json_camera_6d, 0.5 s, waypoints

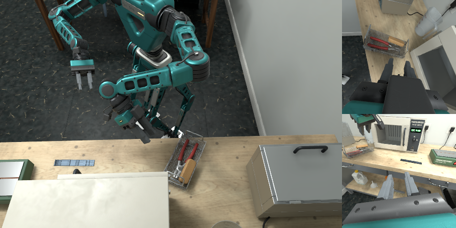R -360 -110 1052, 23 94 -27, -93 12 -35, 32. L -78 75 857, 58 75 32, -40 60 -69, 32. Camera 923, 0 -56 -83
{"right": {"position": [-0.360, -0.110, 1.052], "rotation": [0.293, -0.328, -0.898, -0.929, 0.125, -0.348], "gripper": 0.032}, "left": {"position": [-0.078, 0.075, 0.857], "rotation": [0.710, -0.271, -0.651, -0.405, 0.599, -0.691], "gripper": 0.032}}

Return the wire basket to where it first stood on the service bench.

{"done": true}
